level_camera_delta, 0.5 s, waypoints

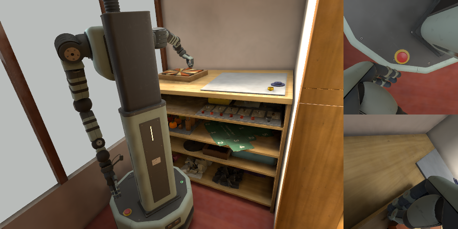R 128 287 1595, 1 100 -1, 94 -1 -35, 0, tips 12 35 105, 20 42 105, 5 42 106, -8 34 54. L -355 725 717, 49 39 -78, 21 -92 -32, 81, tips 13 10 103, 18 -89 104, 3 -90 105, -11 -90 102. Base. Camera 1144, -4 40 91, 99 10 0

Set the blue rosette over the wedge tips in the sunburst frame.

R493499494500500500500t501504499i500499500m500499499r500500500 L500500500500500500500 B500500500
